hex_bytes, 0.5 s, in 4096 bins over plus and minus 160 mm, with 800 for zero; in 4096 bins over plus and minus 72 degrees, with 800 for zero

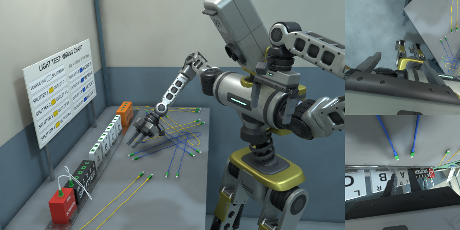R -202 664 1251, -64 56 -53, 63 -1 -77, 30. L 258 339 809, -10 100 0, -50 -5 86, 110. Base. Camera 726, -1 39 92, 100 3 0

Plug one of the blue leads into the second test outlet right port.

89D7D37FC843811824B96800800800800800800000800800800
